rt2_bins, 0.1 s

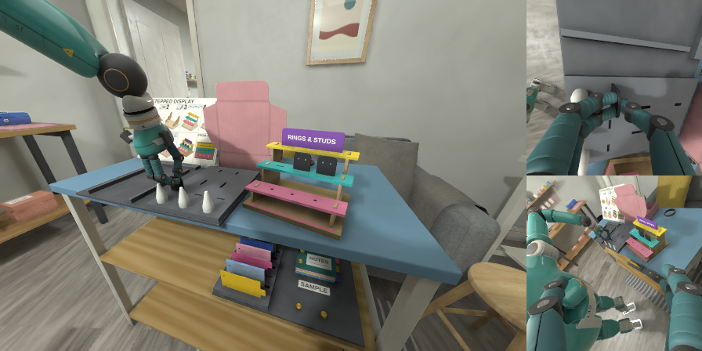R 382 -94 412, -8 83 -55, 88 -20 -43, 126, tips 0 -75 146, 12 74 147, -12 74 147. L 294 529 62, 22 13 -97, 84 48 26, 0, tips 0 12 147, 12 -3 143, -12 -3 143. Base. Head 46 23. Camera 172 66 252, 64 66 -40, 72 -70 0

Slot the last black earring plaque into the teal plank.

0 128 128 128 128 128 128 0 128 128 128 128 128 128 128 128 128 128 128 132 128 128 128 255 128 128 128 128 128 128 128 128 128 128 128 128 128 128
